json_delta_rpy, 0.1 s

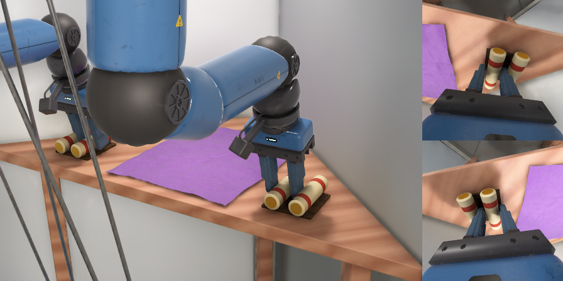R 392 -190 787, 24 1 -97, -6 100 0, 34. L 376 219 787, 24 1 -97, -4 100 0, 34. Base. Camera -399 -599 1243, 76 53 -39, 56 -83 -3

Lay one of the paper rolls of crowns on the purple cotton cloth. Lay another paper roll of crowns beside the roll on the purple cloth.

{"right": {"position": {"x": 0.2, "y": 0.0, "z": -0.4}, "rotation": {"roll": 0.0, "pitch": 0.0, "yaw": -0.5}, "grip": 0.00}, "left": {"position": {"x": -0.6, "y": 0.6, "z": -0.1}, "grip": 0.01}}
